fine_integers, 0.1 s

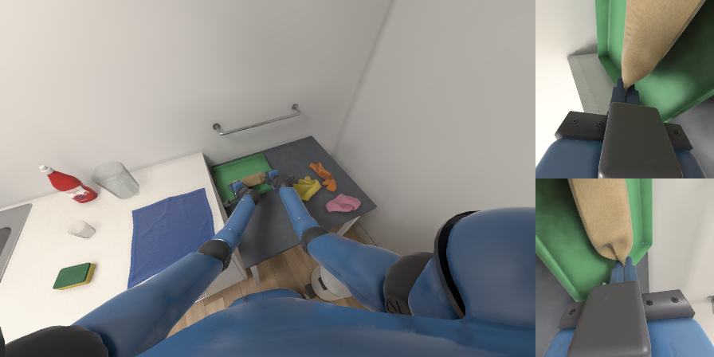R 744 -127 838, 81 21 -54, 52 13 84, 4. L 691 84 840, 72 45 -53, -53 -14 -84, 6. Base. Head -10 52. Camera 104 -13 1635, 60 -11 -79, -17 -98 0
74445,-12690,83818,14320,18498,10109,434,69101,8366,84018,-18019,12016,-4984,629,0,0,0,-1758,9092

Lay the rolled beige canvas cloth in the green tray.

74440,-12696,83851,14315,18484,10122,507,69103,8361,84058,-18016,12007,-4987,581,-16,-7,-1,-1762,9091
